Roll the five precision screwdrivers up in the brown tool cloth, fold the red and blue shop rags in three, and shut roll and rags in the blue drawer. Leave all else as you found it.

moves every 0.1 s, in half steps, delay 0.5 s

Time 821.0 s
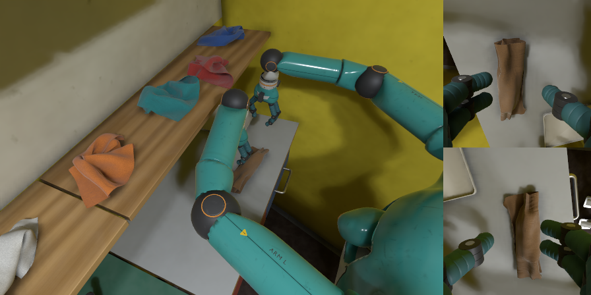C545 R524660445492600505581510442047t500468646i512531647m488531647e600612419 L495658396494598517420485558050t500534645i512467647m488467647e488609313

R489420494513504518500 L511426480515504521500
R490418496514504516500 L508424485514502516500
R494418501512504514500 L504422490510500512500
R496416501510504512500 L501422494507500509500
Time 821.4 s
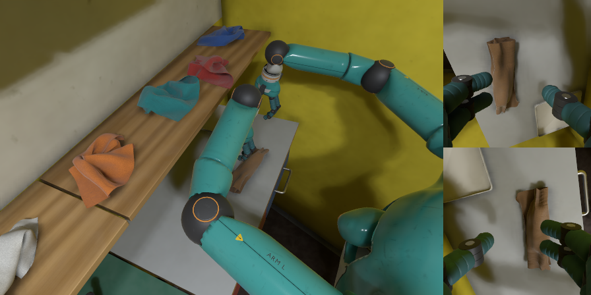C545 R522649444482597514578523441047t500468646i512531647m488531647e604608420 L497647393482595526424470558050t500534645i512467647m488467647e484603308

R497418504509504509500e499460492 L501422496505500509500
R497418504507504509500e500458490 L501422496505500507500
R497420504507502509500 L501422496505500507500
R497418504509502509500 L500420498507500507500
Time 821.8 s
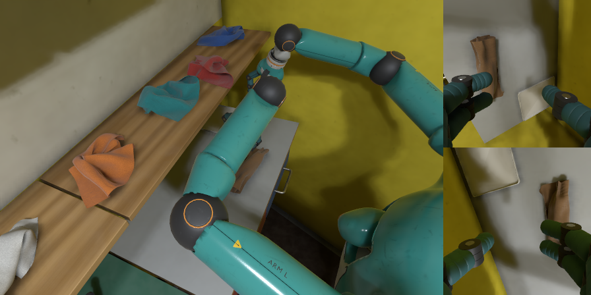C545 R520631443470592525572539442047t500468646i512531647m488531647e608602421 L499631389469587538431452555050t500534645i512467647m488467647e482594303

R497420504509504509500 L500422498507500507500
R495420507509504509500 L499422496505500507500
R486422514507504507500 L496422499505500507500
R478424521505504505500 L494422501
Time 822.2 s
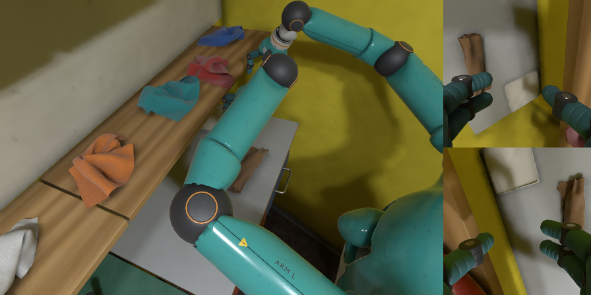C545 R519614444464588532566548443047t500468646i512531647m488531647e608594419 L499614388464583542435445552050t500534645i512467647m488467647e484585301

R476426525503506505500 L493424503503500505500
R478428525505506505500 L493426503503500505500
R483442520 L493440503503500505500
R488462512504502503500 L496458501
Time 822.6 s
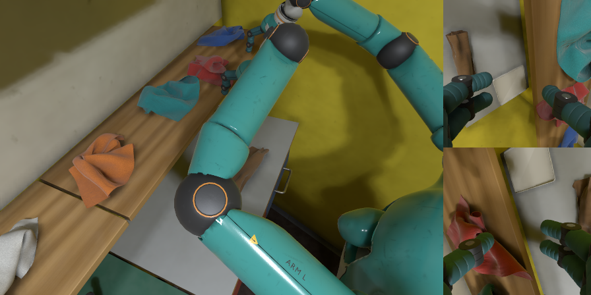C545 R518596445458583538562556444047t500468646i512531647m488531647e606587416 L499597388460580545438440550050t500534645i512467647m488467647e488577300

R493482507 L498480502502500502500
R497494504502502500500
hold
hold
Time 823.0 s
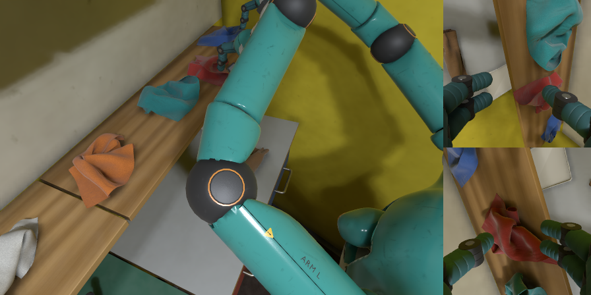C545 R513581450457580541558559444047t500468646i512531647m488531647e596578408 L497581388457577547440437549050t500534645i512467647m488467647e494570301

R508504503500498500500t500498500i500502500m500502500 L504510513503500496500t500496500i500505500m500505500
R515510508500496500500 L508522528505500493500t500490500
R522518516502496502500i500501500 L512538542508502489500t500495500i500505500m500505500
R525522518502494502500 L514544553510502487500t500495500i500506500m500506500
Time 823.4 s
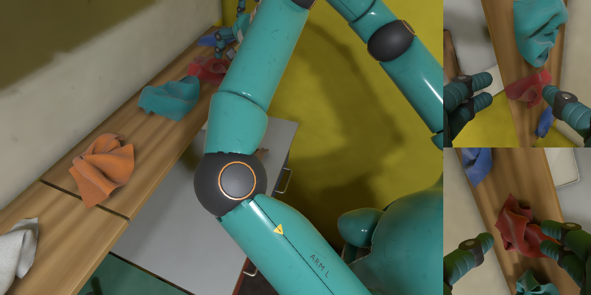C545 R511576452457579543557561444047t500468646i512531647m488531647e592574404 L496576389456576548441435548050t500534645i512467647m488467647e496567301

R528524517500492502500 L516550555510500485500t500497500i500505500m500505500
R528522517500492502500 L516548555512500486500t500496499i500503499m500503499
R528522517502494502500 L516548555512502486500t500489497i500507498m500507498
R528522517502494502500e543516521 L512548554510502487500t500497499i500503499m500503499
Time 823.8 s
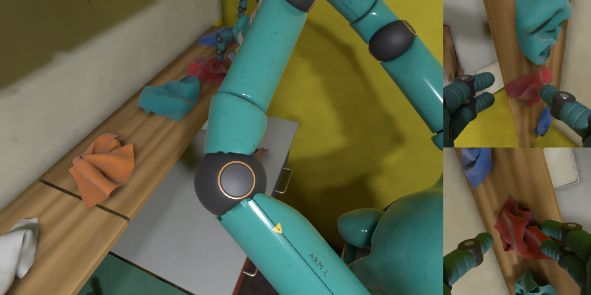C545 R513576452457579543557561445049t500466646i512533647m488532647e594575406 L497578391458576549439436547043t500530646i512470647m488470647e496569303

R528524517502494502500 L503550555507502491500t500494499i500506499m500506499
R529524519502494500500 L493550556505500495500t500505502i500498501m500498501
R527524519502492500500 L485552554
R526522516502492502500 L482548552
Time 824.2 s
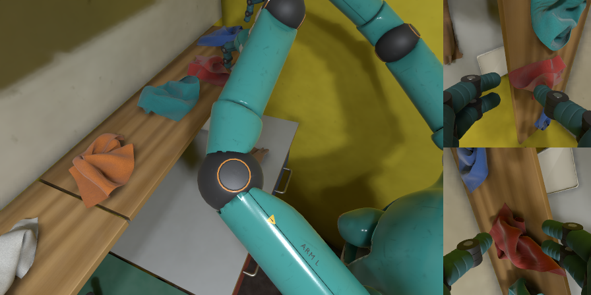C545 R518581456453578541559562448050t500466646i512533647m488533647e602580412 L500588403466576555433439542032t500525645i512476647m488476647e496575308

R522518514 L483538542
R515512508500496500500 L489526529
R508504503 L496512514
L497504504
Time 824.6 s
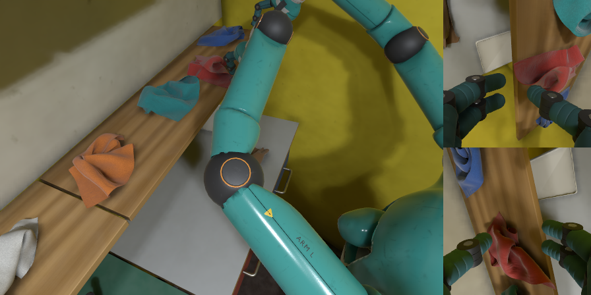C545 R524586460451577540560564452050t500466646i512533647m488533647e611584417 L501599415472575560429442539022t500519644i512481646m488480645e497583314

R500500500
hold
hold
hold
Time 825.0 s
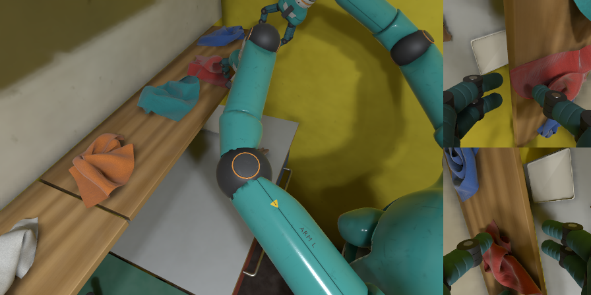C545 R529590463448576539562565455050t500466646i512533647m488533647e617588419 L498607424472575560429442539029t500524646i512478646m488477646e501587320

L500504502
L499510508
L496518514
L496520515
L496522515
L498522514
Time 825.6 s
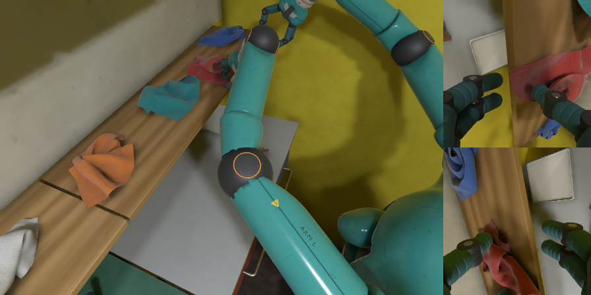C545 R529590463448576538562565455050t500466646i512533647m488533647e617588419 L498608425472575560429442539030t500524646i512478646m488477646e501588320

L500518510
L501512508
L501506504
hold
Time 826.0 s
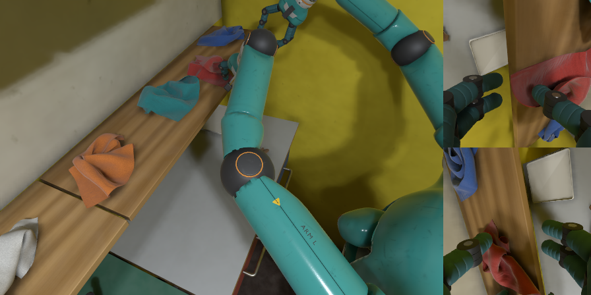C545 R529590463448576538562565455050t500466646i512533647m488533647e617588419 L497611427472575560429442539030t500524646i512478646m488477646e503589322

hold
hold
L500502500
L500504500
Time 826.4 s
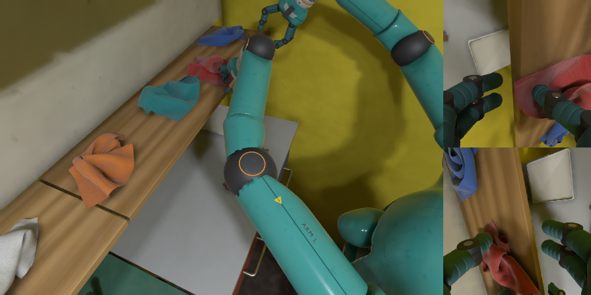C545 R529590463448576538562565455050t500466646i512533647m488533647e617588419 L497614429472575560429442539030t500524646i512478646m488477646e504591323

hold
hold
L502500500t500495500i500505500m500504500
L504500499
L507500497t500494500m500505500
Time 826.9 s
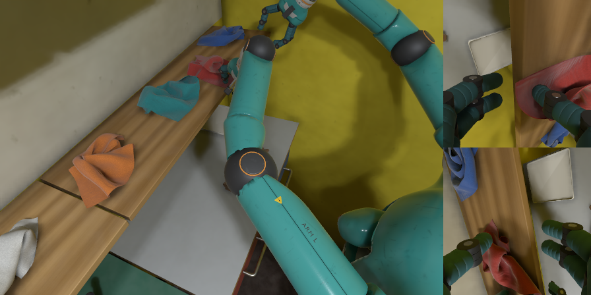C545 R529590463448576538562565455050t500466646i512533647m488533647e617588419 L497615430472575560429442539030t500524646i512478646m488477646e504592323

L506500499t500494499i500505500m500505500
L504498499t500498499i500505500m500505500
Li500505500m500505500
L502498500i500505500m500505500
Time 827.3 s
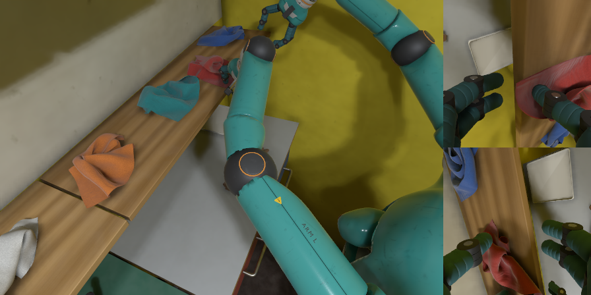C545 R529590463448576538562565455050t500466646i512533647m488533647e617588419 L497615429471575560429441539027t500523646i512480646m488479646e504592323

L502496500i500505500m500505500
L500496500i500505500m500505500
L498496500i500505500m500505500
L498496502i500505500m500505500
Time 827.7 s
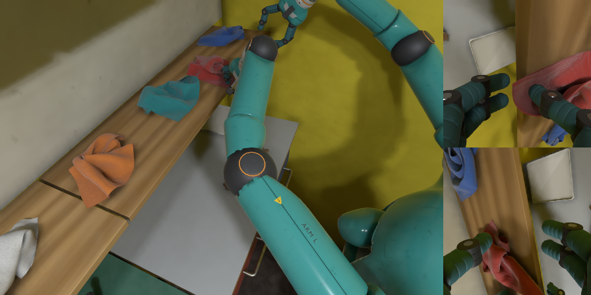C545 R529590463448576538562565455050t500466646i512533647m488533647e617588419 L498615429472575560429441539019t500520646i512485646m488485646e504591323

L500494502i500505500m500505500
L500494502t500499500i500501500m500501500
L498496502t500495499i500502499m500502499
L498496502t500497500i500504500m500504500
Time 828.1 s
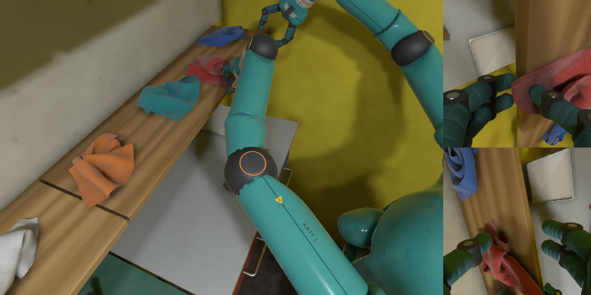C545 R529590463448576538562565455050t500466646i512533647m488533647e617588419 L498614429472575560429442539013t500520645i512491647m488490647e504591323

Lt500496500i500505500m500505500
L498498500t500496501i500500499
Lt500496500i500499499
Lt500495500i500499499
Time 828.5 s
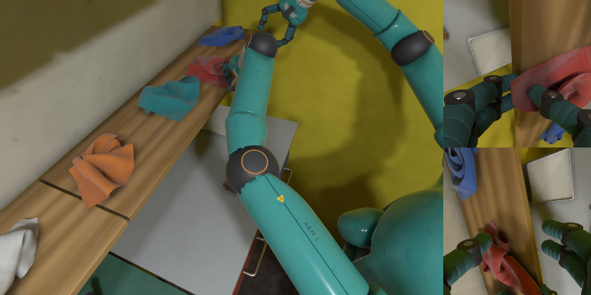C545 R529590463448576539562565455050t500466646i512533647m488533647e617588419 L498613429472575560429442539008t500520645i512495647m488495647e505590323

Lt500495500
L500500500t500495500
Lt500494500
Lt500493499
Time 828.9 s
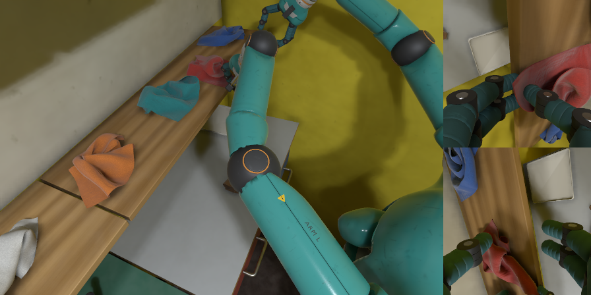C545 R529590463448576539562565455050t500466646i512533647m488533647e617588419 L498612429472575560429442539000t500514645i512496647m488499647e505590324

Lt500497499
Lt500493497i500505498m500508497
L502498500t500489494i500509496m500511495
L502496500t500485492i500511495m500514493
L502492498t500490495i500507497m500510495
L505488497t500493497i500504499m500508497
L507482497
L509480497t500492497i500505498
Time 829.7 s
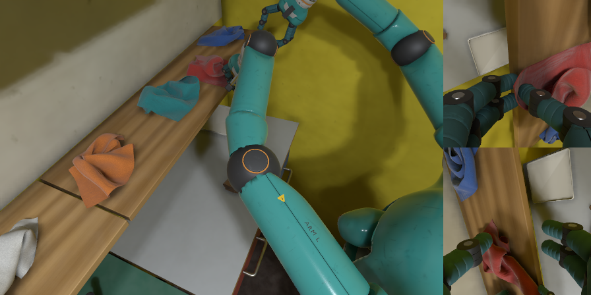C545 R529590463448576538562565455050t500466646i512533647m488533647e617588419 L498612430472575560429442539000t500510647i512494647m488496648e505590324

L509478495
L509480495m500508496
L509480495t500491496m500509496
L509480495i500506498
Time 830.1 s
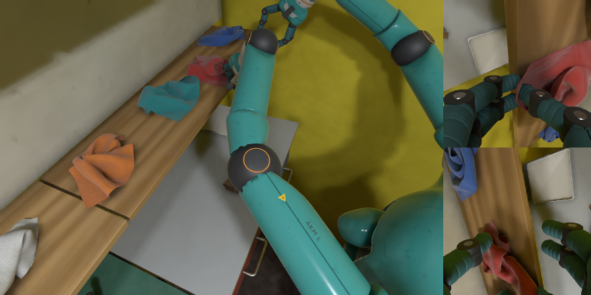C545 R529590463448576538562565455050t500466646i512533647m488533647e617588419 L498611429472575560429442539000t500509646i512496646m488497648e506589323

L509478497
L506486499t500490496
Li500506497
Lm500510496
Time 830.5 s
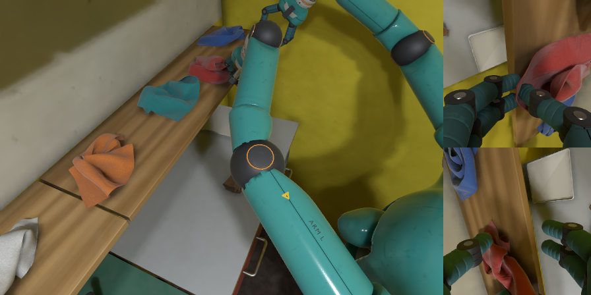C545 R529590463448576539562565455050t500466646i512533647m488533647e617588419 L500606428472575560429441539000t500509646i512496646m488497648e507587323

Lt500490495
Lt500489495i500506497m500510495
hold
Li500507497
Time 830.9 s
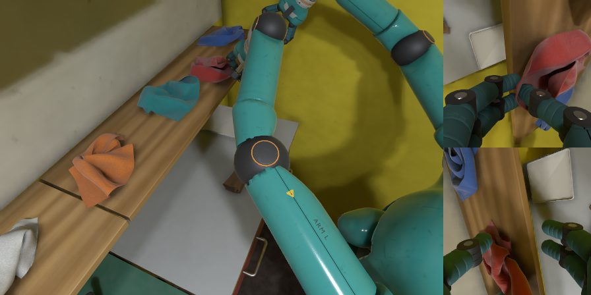C545 R529590463448576539562565455050t500466646i512533647m488533647e617588419 L502602428472575560429442539000t500509646i512496647m488497648e509584323

Lm500511495
R499498496 L503490496t500488495
R499496492498502500500 L505476493500500502500
R500490486 L512460490499500504500
R501488482498504498500 L514450488499500504500t500488494i500508496
R501488480499504496500 L516444486501500504500
R499488480499504496500 L516442486501500506500t500487494m500512494
R499490480498502498500 L514442486
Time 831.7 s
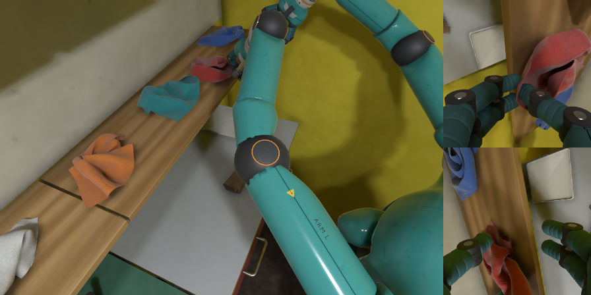C545 R529590463448576538562564455050t500466646i512533647m488533647e617588419 L502601427472575560429441539000t500509646i512496646m488497648e509584323

R501488480498504498500 L516442486499498504500i500508496
R503492480496504497500 L516444486499498506500
R505496481 L518446487501500506500t500486493i500509496m500513494
R507500481498502498500 L516454476501500506500
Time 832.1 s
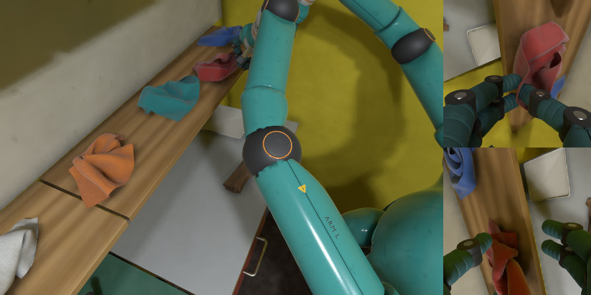C545 R529588459451578539562563452050t500466646i512533647m488533647e616586418 L505590425469573560431439539000t500509646i512496646m488497648e512578322

R509502479 L516464462499500506500
R508504477498502498500 L516474452499502508500
R508504477498502498500 L519482446499502508500
R507504479498502498500 L519484444499502508500
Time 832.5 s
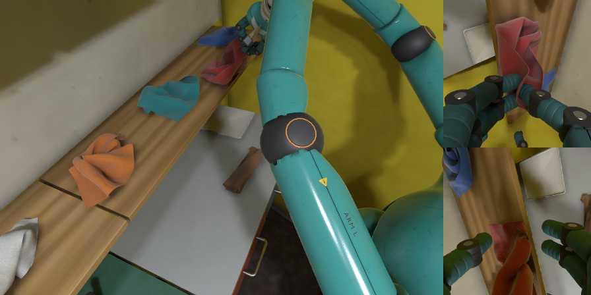C545 R529586454453579539561561450050t500466646i512533647m488533647e615584417 L509578422466572560433436539000t500509646i512496646m488497648e519572322

R509504479498502498500 L519484444497502506500
R511504480498502498500 L519482444497502506500
R511504480498502498500 L519482446497502508500
R509504479 L519482446497504508500
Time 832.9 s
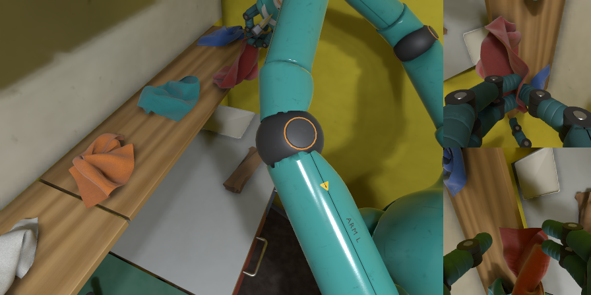C545 R531586450455580539562560448050t500466646i512533647m488533647e617584418 L512570414463570560437433539000t500509646i512496646m488497648e517567317

R507504479498502500500 L519484446497504506500
R507504483 L515486454499502506500
R506502487498502498500 L511490467
L507494483
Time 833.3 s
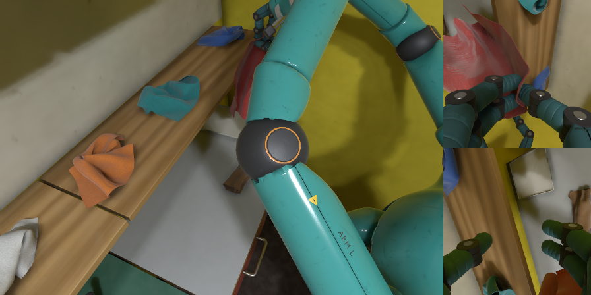C545 R533587446456581539562558447050t500466646i512533647m488533647e619584418 L516567402460569560441430541000t500509646i512496646m488497648e510563310

L501498494498500500500
hold
hold
hold
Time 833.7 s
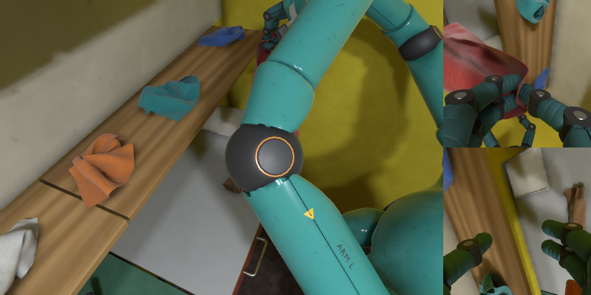C545 R535588441457582539561558446050t500466646i512533647m488533647e620584418 L520563391458568560446428543000t500509646i512496646m488497648e506560304

hold
hold
hold
hold
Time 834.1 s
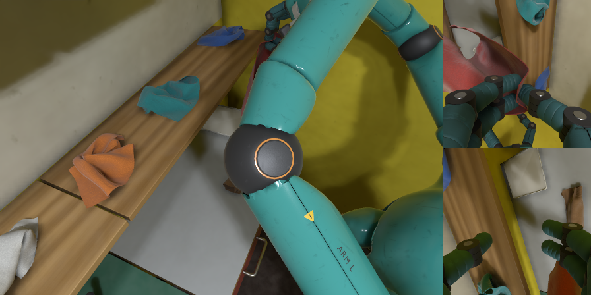C545 R535588441458582538561557445050t500466646i512533647m488533647e620584418 L520563390458568560446428543000t500509646i512496646m488497648e506559303

hold
hold
hold
hold
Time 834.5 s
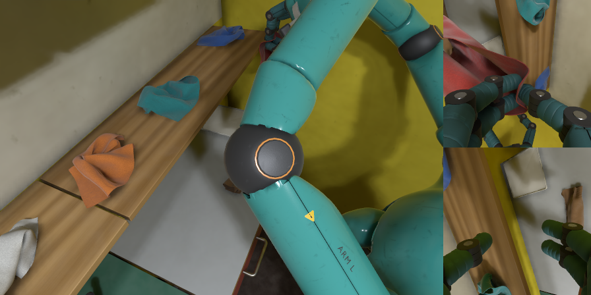C545 R535588441458582538561557445050t500466646i512533647m488533647e620584418 L520563390458568560446428543000t500509646i512496646m488497648e506559303

B500502504
B499508515
B497516532
B495523546
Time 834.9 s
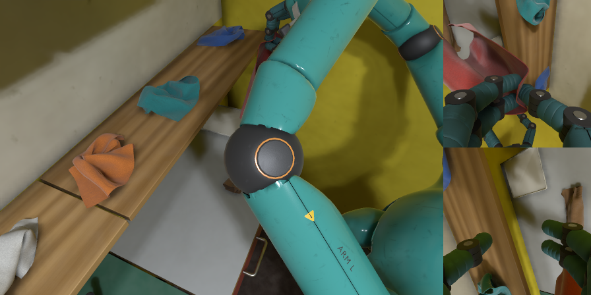C545 R535588441458582538561557445050t500466646i512533647m488533647e620584418 L520563390458568560446428543000t500509646i512496646m488497648e506559303

R493498491 B494527554
Lt500486493 B494528554
B494524547
B496517534
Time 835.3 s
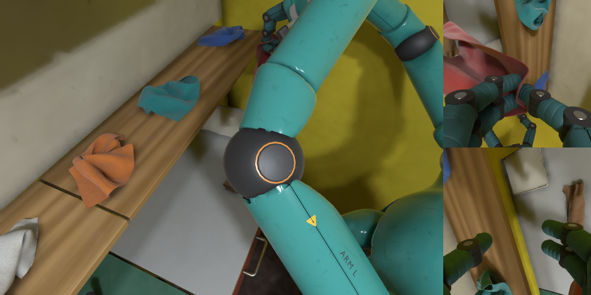C545 R531588439457582537563557447050t500466646i512533647m488533647e617584417 L517563387456568558445428542000t500509646i512496646m488497648e505559301

B498508517
hold
hold
hold
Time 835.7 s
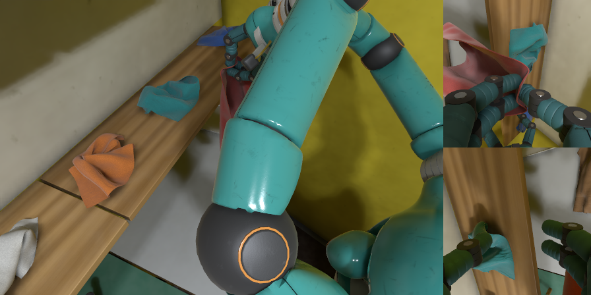C545 R503588416452582530570557457050t500466646i512533647m488533647e593584410 L497563363447568551439428533000t500509646i512496646m488497648e500559278

hold
hold
hold
hold
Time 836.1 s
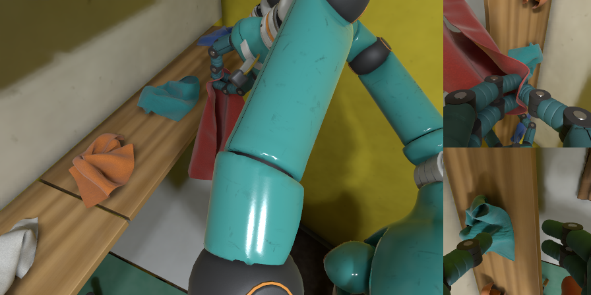C545 R496588409451582528572557461050t500466646i512533647m488533647e583584406 L493563356445568549437428530000t500509646i512496646m488497648e499559268

hold
hold
hold
hold
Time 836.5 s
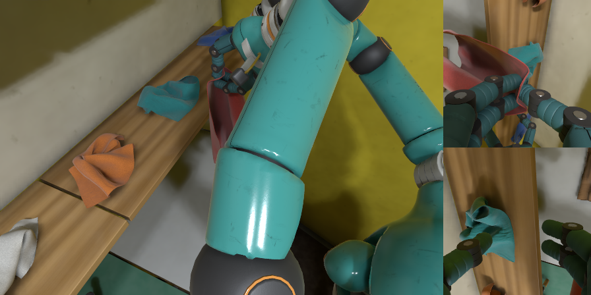C545 R496588409450582528572557461050t500466646i512533647m488533647e584584406 L493563356445568548437428530000t500509646i512496646m488497648e499559268

hold
hold
hold
hold
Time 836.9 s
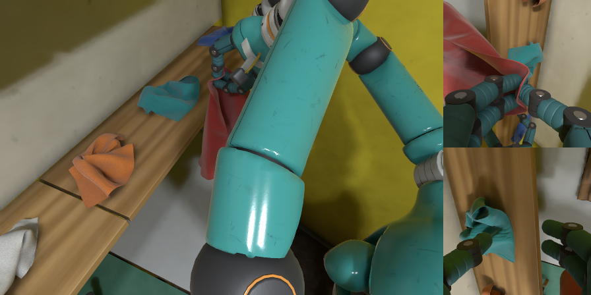C545 R496588409450582528572557461050t500466646i512533647m488533647e584584406 L493563356445568548437428530000t500509646i512496646m488497648e499559268

hold
hold
hold
hold
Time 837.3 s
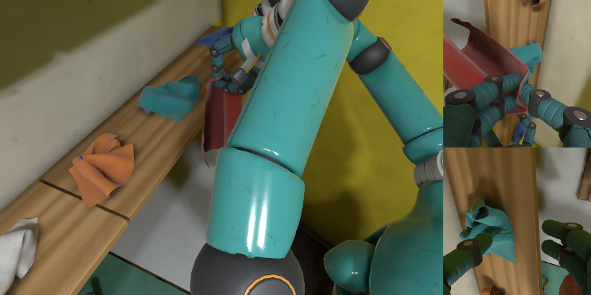C545 R496588409450582528572557461050t500466646i512533647m488533647e584584406 L493563356445568548437428530000t500509646i512496646m488497648e499559268

hold
hold
hold
hold
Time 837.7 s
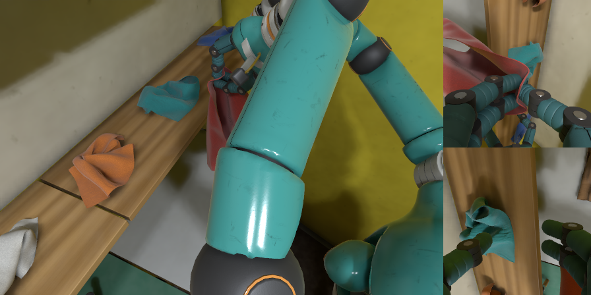C545 R496588409450582528572557461050t500466646i512533647m488533647e584584406 L493563356445568548437428530000t500509646i512496646m488497648e499559268

hold
hold
hold
hold
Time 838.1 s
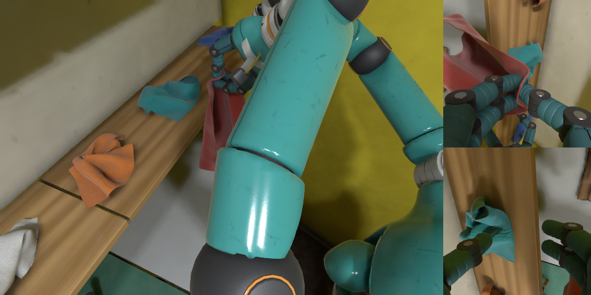C545 R496588409450582528572557461050t500466646i512533647m488533647e584584406 L493563356445568548437428530000t500509646i512496646m488497648e499559268

hold
hold
hold
hold
